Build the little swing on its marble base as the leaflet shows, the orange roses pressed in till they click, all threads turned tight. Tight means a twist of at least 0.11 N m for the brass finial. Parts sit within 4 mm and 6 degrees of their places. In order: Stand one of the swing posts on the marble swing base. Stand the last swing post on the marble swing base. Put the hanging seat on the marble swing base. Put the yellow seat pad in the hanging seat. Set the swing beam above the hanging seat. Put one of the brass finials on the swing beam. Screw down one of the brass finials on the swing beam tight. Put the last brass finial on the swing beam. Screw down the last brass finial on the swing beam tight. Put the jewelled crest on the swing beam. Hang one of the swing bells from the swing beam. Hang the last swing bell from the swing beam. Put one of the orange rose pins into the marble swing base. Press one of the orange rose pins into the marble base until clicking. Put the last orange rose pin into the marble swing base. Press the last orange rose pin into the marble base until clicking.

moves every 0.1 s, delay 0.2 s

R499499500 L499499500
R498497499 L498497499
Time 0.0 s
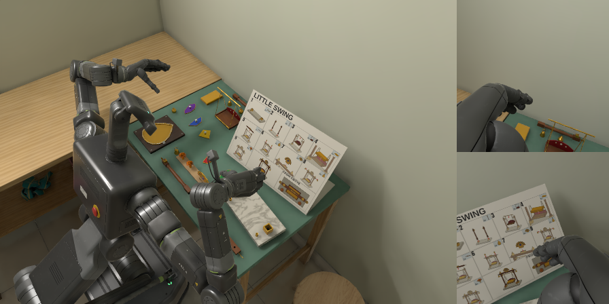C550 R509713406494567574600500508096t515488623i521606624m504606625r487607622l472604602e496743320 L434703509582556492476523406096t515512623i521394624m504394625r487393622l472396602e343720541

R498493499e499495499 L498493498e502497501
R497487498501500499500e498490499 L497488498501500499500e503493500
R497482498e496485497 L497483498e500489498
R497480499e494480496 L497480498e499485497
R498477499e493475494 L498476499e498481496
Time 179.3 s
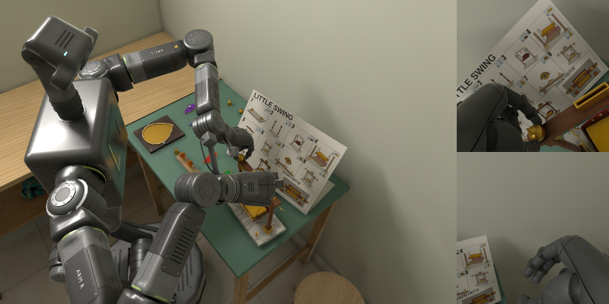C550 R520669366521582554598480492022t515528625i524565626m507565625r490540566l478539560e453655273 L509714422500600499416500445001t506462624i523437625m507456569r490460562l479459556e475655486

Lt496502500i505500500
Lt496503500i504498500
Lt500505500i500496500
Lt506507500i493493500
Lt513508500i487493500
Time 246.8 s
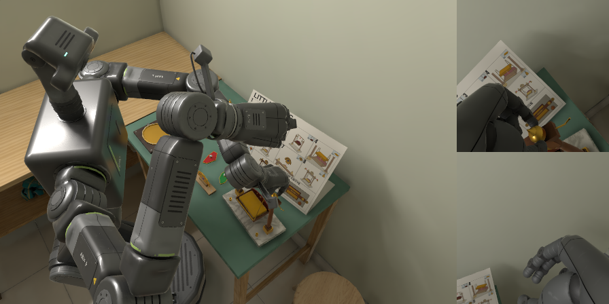C550 R520619366521582554598480492022t515528625i524565626m507565625r490540566l478539560e463634286 L534714384503600502416504445006t516468624i516436625m507456570r491459563l479460557e480661443

Lt498485496i504515495
Lt498484496i504516495
Li504516495
Lt499483496i503516495
Lt500482496i502517495
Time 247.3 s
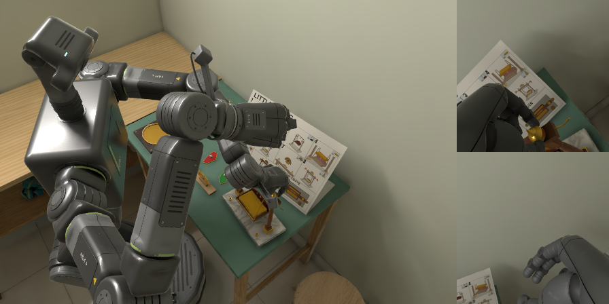C550 R520618366521582554598480492022t515528625i524565626m507565625r490540566l478539560e463634286 L534714384503600502416504445005t511467624i518437625m507456570r491459563l479460557e480661443

Li501517495
Lt504482497i500517495
Lt497498500i504503499
Lt496501500i505500499
Lt496503500i504498500
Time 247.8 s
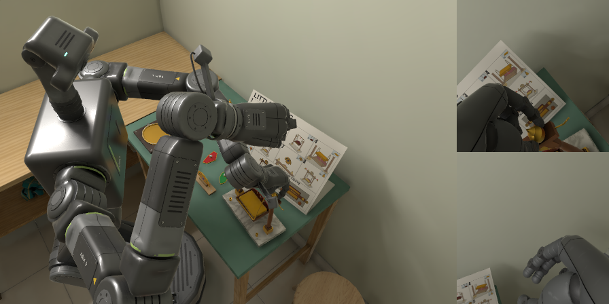C550 R520618366521582554598480492022t515528625i524565626m507565625r490540566l478539560e463634286 L534714384503600502416504445000t504462624i526441626m507456570r491459563l479460557e480661443

Lt500505500i500496500
Lt506507500i493493500
Lt513508500i488492500
Lt514506500i487494500
Lt510500499i492501499
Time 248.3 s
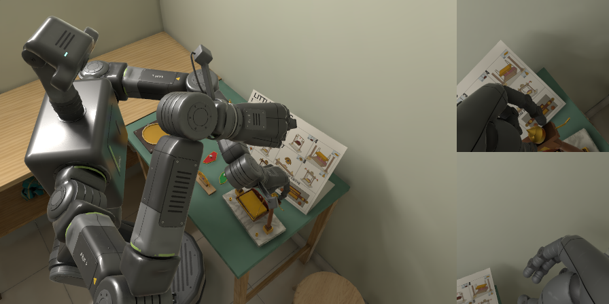C550 R520619366521582554598480492022t515528625i524565626m507565625r490540566l478539560e463634286 L534714384503600502416504445007t504468624i526436625m507456570r491459563l479460557e480661443

Lt505491498i497509498
Lt502484496i501516496
Lt498484496i502516496
hold
Lt497486496i503515496
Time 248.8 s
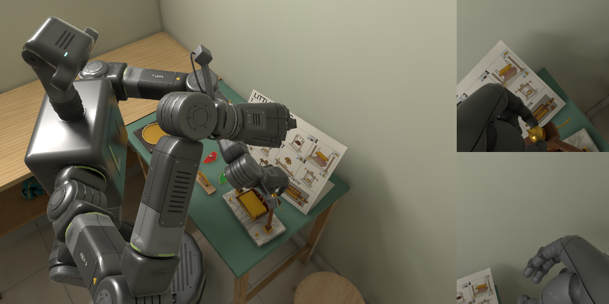C550 R520619366521582554598480492022t515528625i524565626m507565625r490540566l478539560e463634286 L534714384503600502416504445006t516467624i515436624m507456570r491459563l479460557e480661443

Lt498485495i504515495
Lt498484495i504516495
Lt499483496i504516495
Lt501482496i503516495
Lt502482497
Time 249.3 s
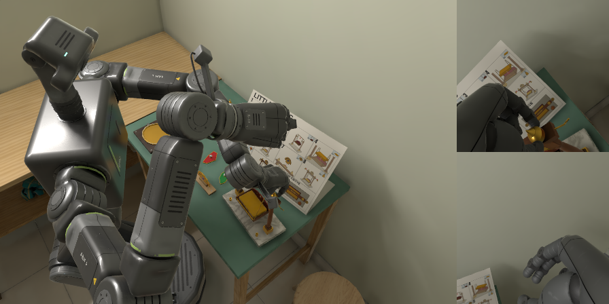C550 R520619366521582554598480492022t515528625i524565626m507565625r490540566l478539560e463634286 L534714384503600502416504445005t510467623i519438625m507456570r491459563l479460557e480661443

Lt503482497i499516495
Lt497497500i503503500
Lt496500500i504501500
Lt496502500i505499500
Lt498503500i502497500
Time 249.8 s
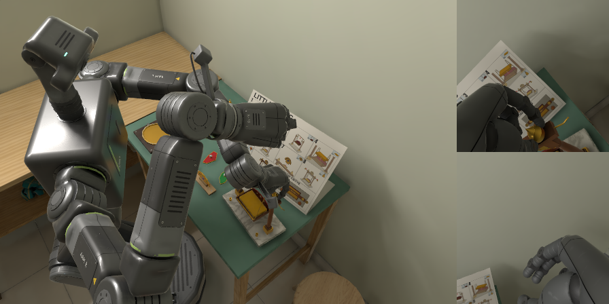C550 R520618366521582554598480492022t515528625i524565626m507565625r490540566l478539560e463634286 L534714384503600502416504445000t502463624i528441625m507456570r491459563l479460557e480661443

Lt504506500i497494500
Lt511508500i490493500
Lt514507500i486494500
Lt512503499i489498499
Lt507495499i495506499
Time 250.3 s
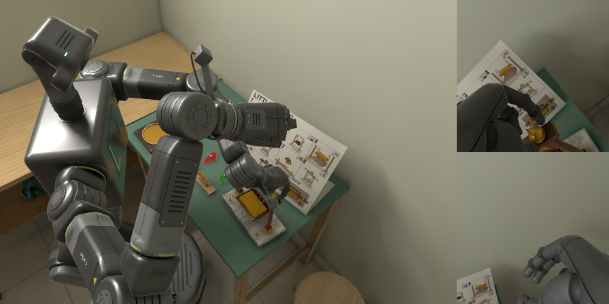C550 R520619366521582554598480492022t515528625i524565626m507565625r490540566l478539560e463634286 L534714384503600502416504445009t507469624i523434625m507456570r491459563l479460557e480661443

Lt503487497i500513497
Lt501483496i502517496
Lt497485496
Li503515496
Lt497485495
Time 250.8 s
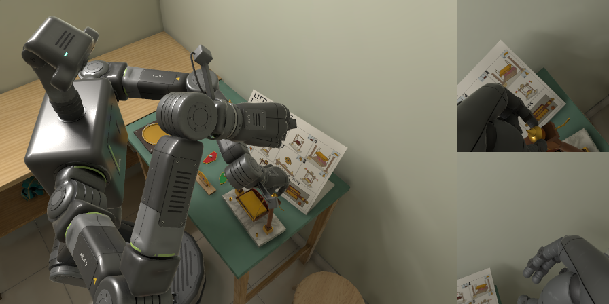C550 R520619366521582554598480492022t515528625i524565626m507565625r490540566l478539560e463634286 L534714384503600502416504446006t516467624i515436625m507456570r491459563l479460557e480661443

Lt498484496i504516495
Lt499483496i504516495
Lt499482496
Li501517495
Lt502482496i500517495
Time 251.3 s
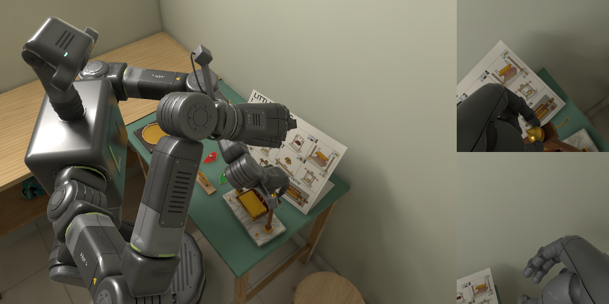C550 R520619366521582554598480492022t515528625i524565626m507565625r490540566l478539560e463634286 L534714384503600502416504445003t509465624i522438625m507456570r491459563l479460557e480661443

hold
Lt496498500i504502500
Lt495502500i504498500
Lt495503500
Lt500505500i499495500
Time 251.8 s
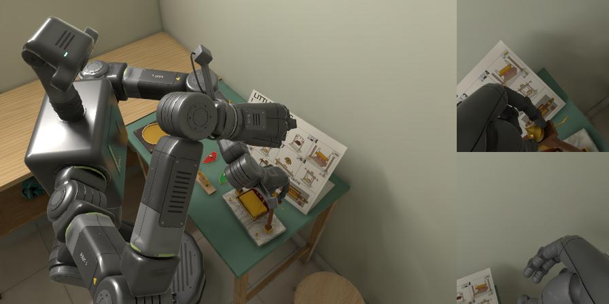C550 R520618366521582554598480492022t515528625i524565626m507565625r490540566l478539560e463634286 L534714384503600502416504445000t502463624i529441626m507456570r491459563l479460557e480661443

Lt507508500i492493500
Lt514508500i487493500
Lt514506500i488495500
Lt509498499i493502499
Lt504489498i498511498
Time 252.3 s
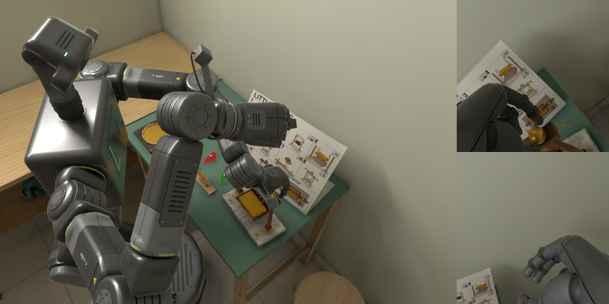C550 R520619366521582554598480492022t515528625i524565626m507565625r490540566l478539560e463634286 L534714384503600502416504445012t513471624i518432625m507456570r491459563l479460557e480661443

Lt501483496i501517496
Lt497485496i502516496
hold
Lt498485496i504515495
Lt498484496i504515495
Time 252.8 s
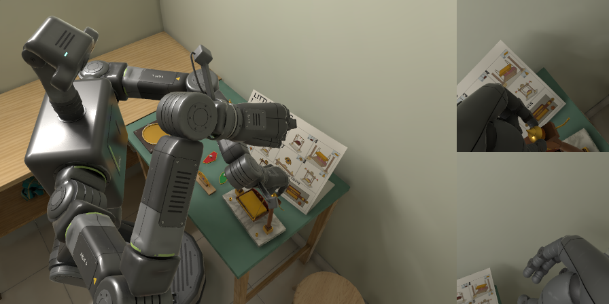C550 R520619366521582554598480492022t515528625i524565626m507565625r490540566l478539560e463634286 L534714384503600502416504446006t514467624i515437625m507456570r491459563l479460557e480661443

Li504516495
Lt499483496i503516495
Lt501482496i503517495
Lt502482496
Li499517495
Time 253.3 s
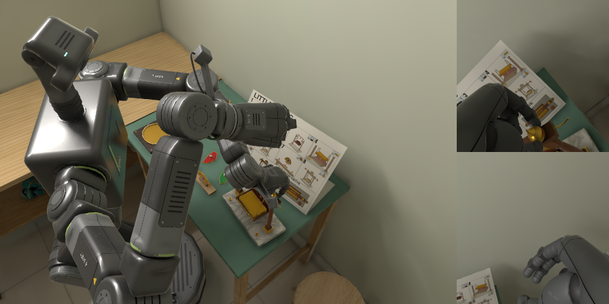C550 R520618366521582554598480492022t515528625i524565626m507565625r490540566l478539560e463634286 L534714384503600502416504445003t508466624i522438625m507456570r491459563l479460557e480661443

Lt497498500i502502500
Lt496501500i504500499
Lt495502500i504498499
Lt498504500i501496500
Lt505507500i495493500
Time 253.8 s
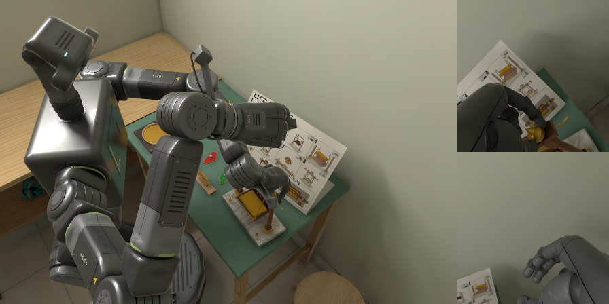C550 R520618366521582554598480492022t515528625i524565626m507565625r490540566l478539560e463634286 L534714384503600502416504445000t502463624i528441625m507456570r491459563l479460557e480661443

Lt512508500i489493500
Lt515506500i487495500
Lt511501500i491500500
Lt505493499i496507499
Lt502485497i501515497
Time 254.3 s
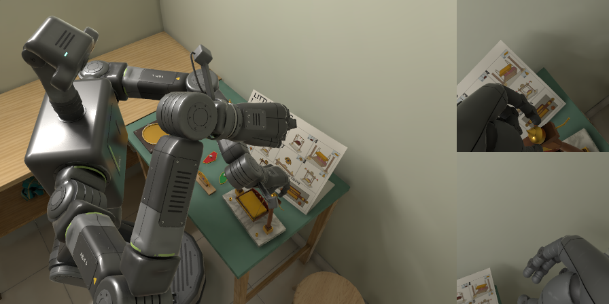C550 R520619366521582554598480492022t515528625i524565626m507565625r490540566l478539560e463634286 L534714384503600502416504445012t513471624i518432625m507456570r491459563l479460557e480661443

Lt501483496i502516496
Lt498485496
Lt497485495i502515495
Li504516495
Lt498484495
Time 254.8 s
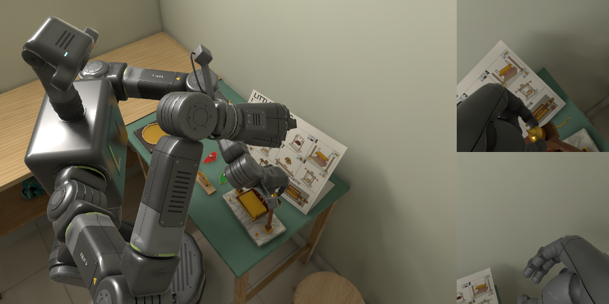C550 R520619366521582554598480492022t515528625i524565626m507565625r490540566l478539560e463634286 L534714384503600502416504445006t515467624i515436625m507456570r491459563l479460557e480661443

Lt499483496i505516495
Lt500483496i503517495
Lt501482496
Li499517495
Lt504483497
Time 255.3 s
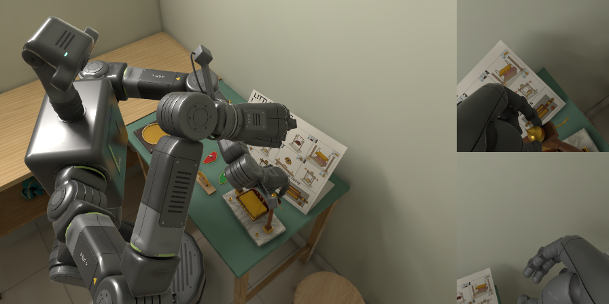C550 R520619366521582554598480492022t515528625i524565626m507565625r490540566l478539560e463634286 L534714384503600502416504445002t507464624i524439625m507456570r491459563l479460557e480661443

Lt497499500i504501500
Lt495502500i505498499
Lt497503500i504497500
Lt502506500i498494500
Lt509508500i491493500
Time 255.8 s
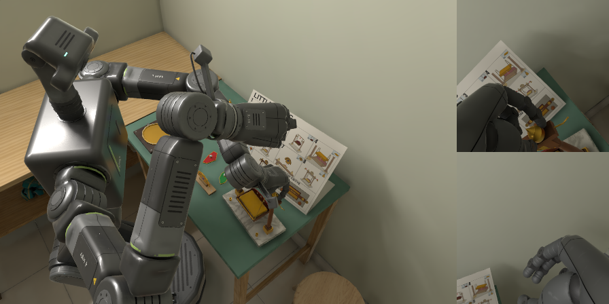C550 R520618366521582554598480492022t515528625i524565626m507565625r490540566l478539560e463634286 L534714384503600502416504445000t501463624i529440625m507456570r491459563l479460557e480661443

Lt514507500i486494500
Lt513504500i489497500
Lt508496499i494504499
Lt503488497i499512497
Lt501483496i501517496
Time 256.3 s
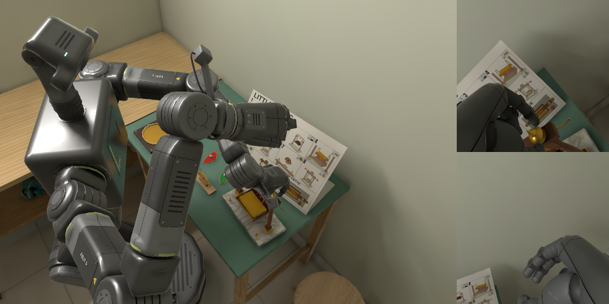C550 R520619366521582554598480492022t515528625i524565626m507565625r490540566l478539560e463634286 L534714384503600502416504445012t515471624i516432625m507456570r491459563l479460557e480661443

Lt498485496i503516496
hold
Lt497485495
Li503515495
Lt498483496i503516495
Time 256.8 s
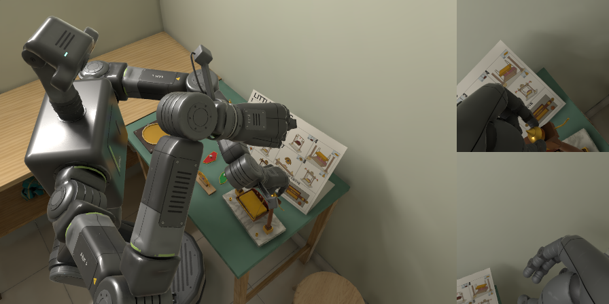C550 R520619366521582554598480492022t515528625i524565626m507565625r490540566l478539560e463634286 L534714384503600502416504445006t514467624i517437625m507456570r491459563l479460557e480661443

Lt499482496i504516495
Lt500482496i503516495
Lt501482496i501517495
hold
Lt496498500i502502500
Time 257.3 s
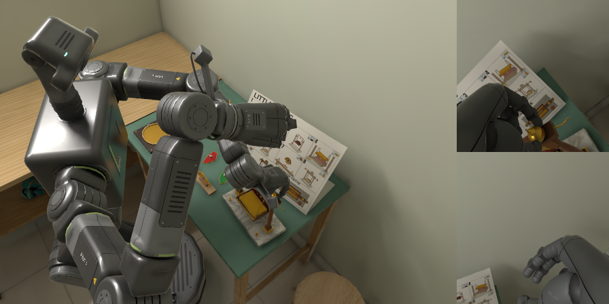C550 R520619366521582554598480492022t515528625i524565626m507565625r490540566l478539560e463634286 L534714384503600502416504445001t507464624i525439625m507456570r491459563l479460557e480661443

Lt494501500i504499500
Lt494502500
Lt499504499i501496499
Lt506507500i494493500
Lt513508500i488492500
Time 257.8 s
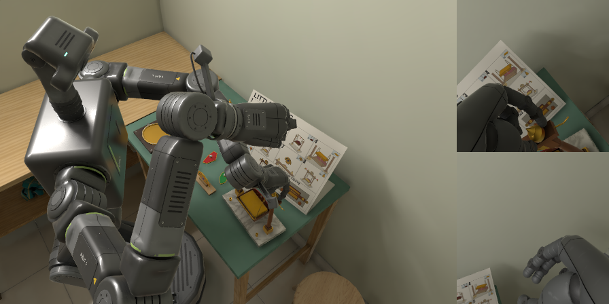C550 R520618366521582554598480492022t515528625i524565626m507565625r490540566l478539560e463634286 L534714384503600502416504445001t500464624i530440625m507456570r491459563l479460557e480661443

Lt514506500i486495500
Lt510500499i491501499
Lt505491498i498509498
Lt502484497i502516497
Lt498484496i503516496
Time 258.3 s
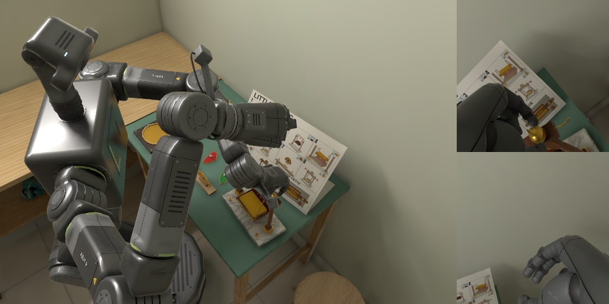C550 R520619366521582554598480492022t515528625i524565626m507565625r490540566l478539560e463634286 L534714384503600502416504445011t516470624i515433625m507456570r491459563l479460557e480661443

hold
Lt497485495i502515495
Li503516495
Lt498484496
Lt499483496i504516495
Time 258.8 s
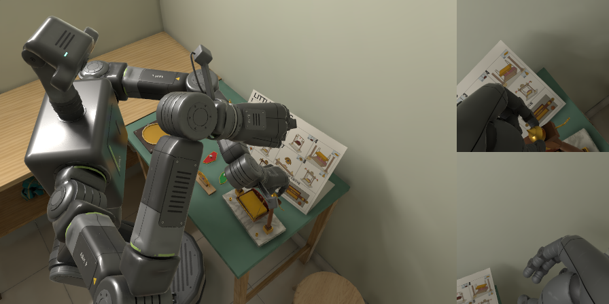C550 R520619366521582554598480492022t515528625i524565626m507565625r490540566l478539560e463634286 L534714384503600502416504445006t513467624i517436625m507456570r491459563l479460557e480661443

Lt499482496i502516495
Li502517495
Lt502482496i500517495
Lt504487498i499514496
Lt502491499i499509497
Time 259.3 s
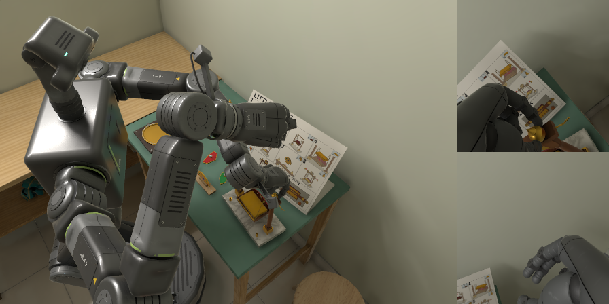C550 R520618366521582554598480492022t515528625i524565626m507565625r490540566l478539560e463634286 L534714384503600502416504445001t507464624i525439625m507456570r491459563l479460557e480661443

Lt496498500i502502499
Lt493501499i505499499
Lt496503499i502497500
Lt503506499i496494500
Lt510508500i490493500
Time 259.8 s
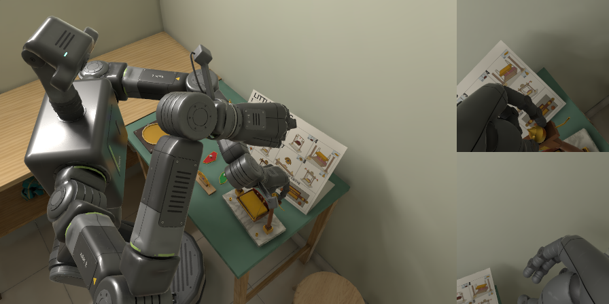C550 R520619366521582554598480492022t515528625i524565626m507565625r490540566l478539560e463634286 L534714384503600502416504445000t501464624i530440625m507456570r491459563l479460557e480661443

Lt512506500i487494500
Lt499499500i501501500
Lt502501500i497500500m499500503r500500501l500500501
Lt504503500i495500500m499500505r499500502l500500502
Lt507501500i493496500r499500503l500501502
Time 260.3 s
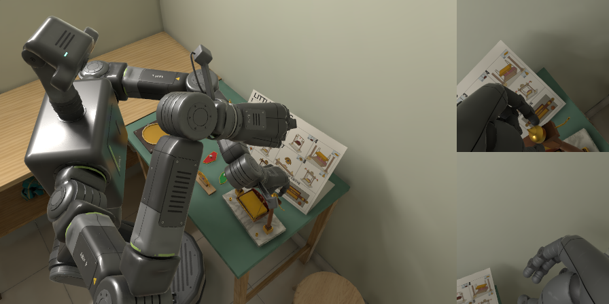C550 R520619366521582554598480492022t515528625i524565626m507565625r490540566l478539560e463634286 L534714384503600502416504445010t509470624i522433625m507456570r491459563l479460557e480661443

Lt504494500i496501500m500500502
Lt501495500i499504500
Lt501495500i500504500
Lt501500500i499500500
Lt501495499i501504499m500500499r500500499
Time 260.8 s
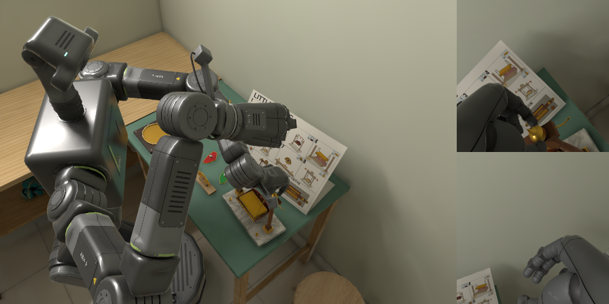C550 R520619366521582554598480492022t515528625i524565626m507565625r490540566l478539560e463634286 L534714384503600502416504445008t515468624i515433625m506457574r490460566l478461559e480661443

Lt501490497i501509498m500500497r500500497l501499498
Lt501487496i502512497
Lm500500497r500500497l501499497
Lt501488496i502512496m500500497r500500497
Lm500500497l500500498
Lm500500497r500500497l500500498
Lm500500497l500500498
hold
Lm500500497r500499497l500499498
hold
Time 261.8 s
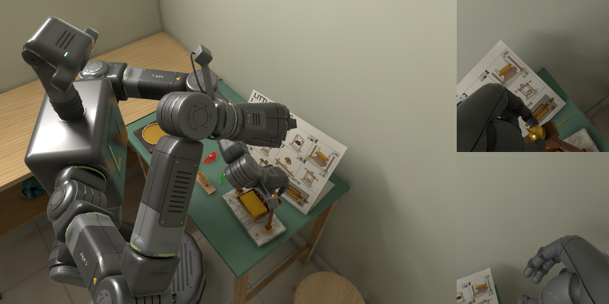C550 R520619366521582554598480492022t515528625i524565626m507565625r490540566l478539560e463634286 L534714384503600502416504445005t515466624i516435625m506456567r490460560l479460554e480661443

hold
Li501512497m500499498r500499498l500499498
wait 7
L499498501
hold
hold
Li502511497m500500501r500500501l500500501
Lt500501499i500499499m500500502
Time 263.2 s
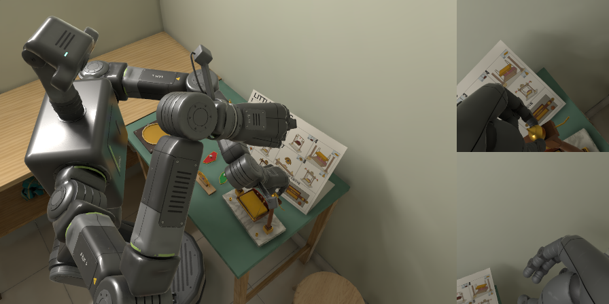C550 R520619366521582554598480492022t515528625i524565626m507565625r490540566l478539560e463634286 L534714384503600502416504445006t515466624i515435625m506455563r490458556l478458551e480661443

Lt500505500i500495500m500500503r500501502l500501502
Lr500501502
Lt501503500i499497500m500500502r500501503l501501502
Li499499500m500500502
Lr500500502l501500502
Lt501496500i500504500m500500502
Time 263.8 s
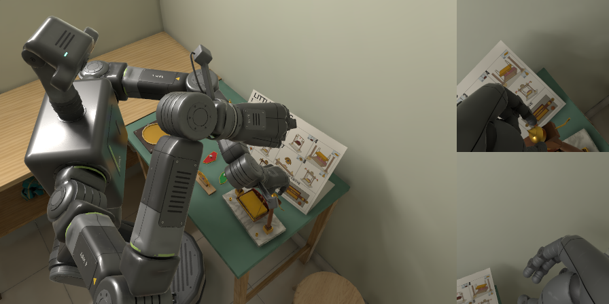C550 R520618366521582554598480492022t515528625i524565626m507565625r490540566l478539560e463634286 L534714384503600502416504445013t515471624i515430625m506456567r490459560l478459554e480661443

Lt501489498i501511498r500500501
Lt501483497i502517497r500500501
Lt498485496i503516496m500500501
Lt497486496
Lt497486496i503516496
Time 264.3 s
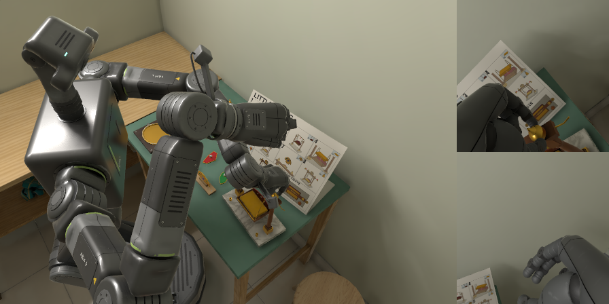C550 R520619366521582554598480492022t515528625i524565626m507565625r490540566l478539560e463634286 L534714384503600502416504445006t516466624i515434625m507456568r490459561l479459555e480661443

Lt497485495i503516495m500500501l500500501
Lt498484495i504516495r500500501
Lt498483495i505517495
Lt498482496
Lt499482496i502517495
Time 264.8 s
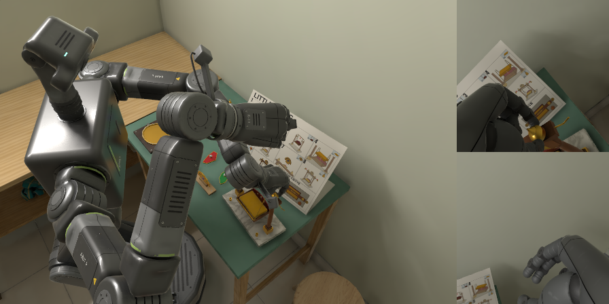C550 R520619366521582554598480492022t515528625i524565626m507565625r490540566l478539560e463634286 L534714384503600502416504445004t511465624i520435626m507456570r490459562l478459556e480661443

L499498501t501482496i500517495
Lt503486497i499514496
Lt500491498i500509497
Lt495498499i503503499
Lt492501499i504500499
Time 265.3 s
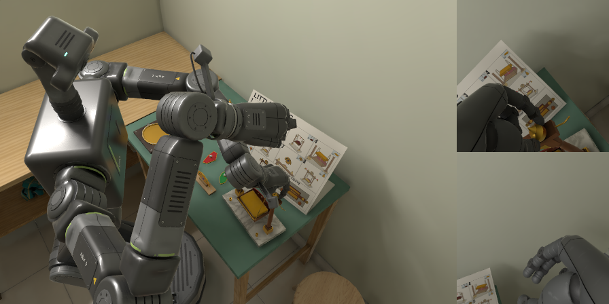C550 R520618366521582554598480492022t515528625i524565626m507565625r490540566l478539560e463634286 L534714384503600502416504445001t507463625i526437626m507456570r490459562l478459556e480661443

Lt496503499i501497500
Lt503506500i495494500
Lt511507500i490493500
Lt513506500i488495500
Lt499500500i501501500
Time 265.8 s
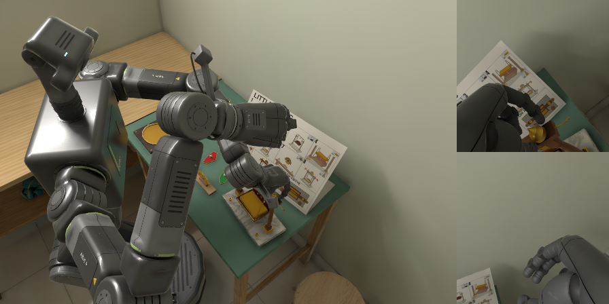C550 R520619366521582554598480492022t515528625i524565626m507565625r490540566l478539560e463634286 L534714384503600502416504445008t505467624i524433625m507456570r490459562l478459556e480661443

Lt503503500i497502500m500501503r500500502l500501501
Lt504504500i497502500m500501505l500502503
Lt506499500i493496500r500500503l501502503
Lt503495500i497502500
Lt501495500i499504500
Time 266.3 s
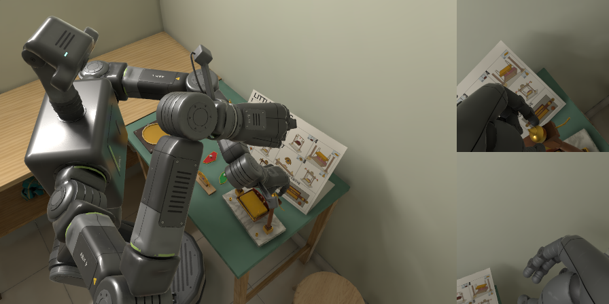C550 R520619366521582554598480492022t515528625i524565626m507565625r490540566l478539560e463634286 L534714384503600502416504445012t514472624i516432625m507457574r490459564l478461558e480661443

Lt501496500
Lt500499500i500501500
Lt501492498i501507498m500500498r500500499l500499499
Lt501486495i502513496m500500497r500500497l500500498
Lt501483494i502516495m500500497l500500497
Lm500500497r500500497l501500497
Lt501484495i502516495m500500497r500500497
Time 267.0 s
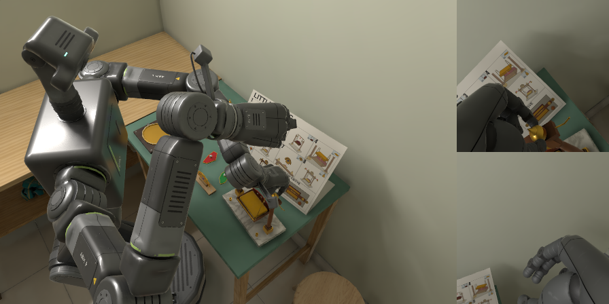C550 R520619366521582554598480492022t515528625i524565626m507565625r490540566l478539560e463634286 L534714384503600502416504445005t515466624i515435625m507457571r491459563l479461556e480661443

Lm500500497l501499498
Lm500500497r499500497l500500498
hold
Lt502483494i503517494m500500497r500499497l500500498
Lt503473488i505527489m500500497r500499498l500499498
Lt504468485i506532486m500500497r500499498
Lt504467484i506532485m500499498r500499498l500499499
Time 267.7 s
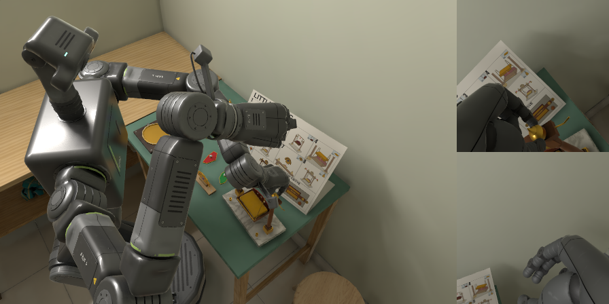C550 R520619366521582554598480492022t515528625i524565626m507565625r490540566l478539560e463634286 L534714384503600502416504445005t515466624i515435625m507457566r490459558l479460553e480661443

Lm500499498l500499499
Lr500499499
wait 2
L499497501500503500500
L499496501500506500500
L499496501500508500500
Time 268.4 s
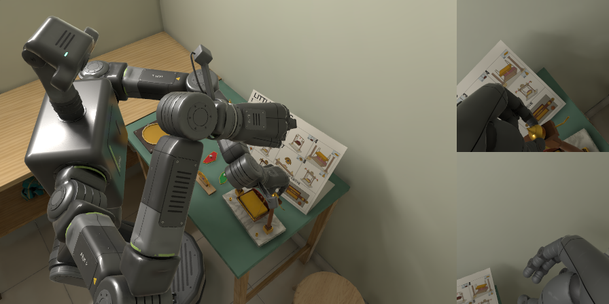C550 R520619366521582554598480492022t515528625i524565626m507565625r490540566l478539560e463634286 L534714384503600502415504447004t515465624i515435625m507456563r490458556l478459551e480661444

L498497501500509499500
L498497500500509499500
L499497500501509500500
L499497500500509500500
L499497500500509500500
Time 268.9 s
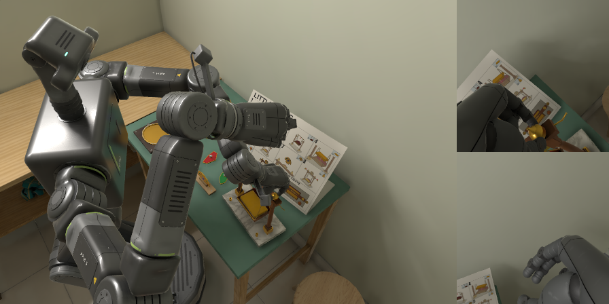C550 R520618366521582554598480492022t515528625i524565626m507565625r490540566l478539560e463634286 L534714385503600503408504460004t516465624i515435625m507456563r490458556l478459551e481660448

L499497501500509500500
L499497501500508500500e501505506
L499497501500507500500t501469485i506533485m500499500r499499499l500499500
L499497500500505500500
L499497500500504500500e500504503
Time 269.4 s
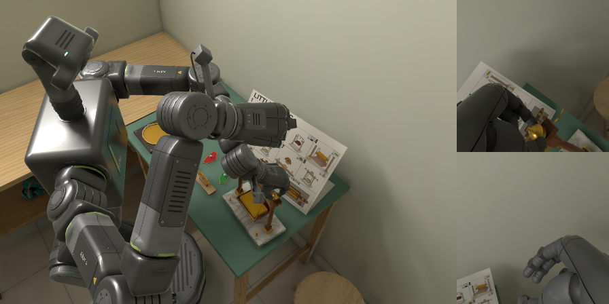C550 R520618366521582554598480492022t515528625i524565626m507565625r490540566l478539560e463634286 L534714385503600502403504474004t517465624i515435625m507455563r490458556l478459551e481661452

L499498500500503500500
L499498500500503500500
L499498500500503500500
hold
L499497501
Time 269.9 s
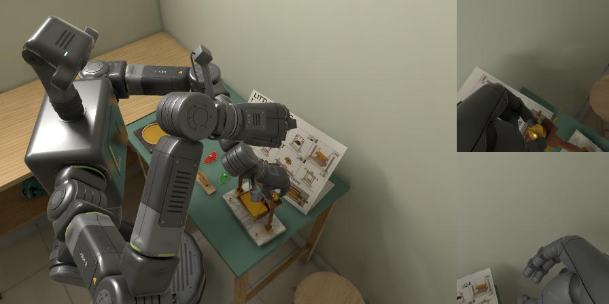C550 R520619366521582554598480492022t515528625i524565626m507565625r490540566l478539560e463634286 L534714384503600503402503480005t517465624i515435625m507455563r490457556l478458551e481662454

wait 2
L499498501499503499500t500469485
L499498500499505499500
L499498500500506500500
L498498500500506500500
L499497501500504500500
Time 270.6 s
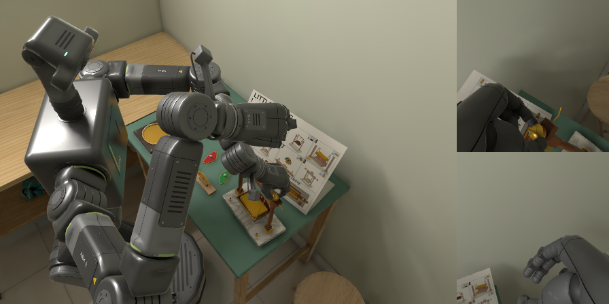C550 R520618366521582554598480492022t515528625i524565626m507565625r490540566l478539560e463634286 L534714384504600502401504486005t517465624i515435625m507455563r490457556l478458551e481662456

L499497501500502500500t499469485
hold
hold
L499498500500503500500
L499498500500505500500
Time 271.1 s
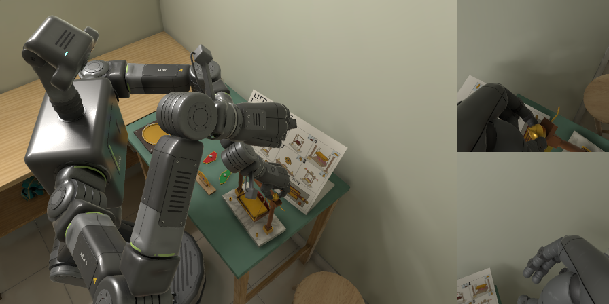C550 R520619366521582554598480492022t515528625i524565626m507565625r490540566l478539560e463634286 L534714384503600502401504489005t517465624i515435625m507455563r490457556l478458551e481662457

L499498500500506500500e500503504
L499497500500506500500
L499497500500504500500
hold
Lt498469485i506533484
